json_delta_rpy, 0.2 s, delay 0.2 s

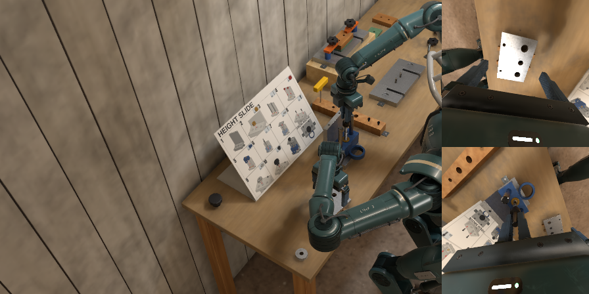R 434 -3 205, 0 0 -100, -94 35 0, 11. L 354 230 82, 0 0 -100, 99 -15 0, 108. Base. Camera -235 1193 1531, 52 -46 -72, -77 -63 -15

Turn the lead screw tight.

{"right": {"position": {"x": 0.1, "y": 0.0, "z": 0.0}, "rotation": {"roll": 0.3, "pitch": 0.3, "yaw": 23.6}, "grip": 0.20}}
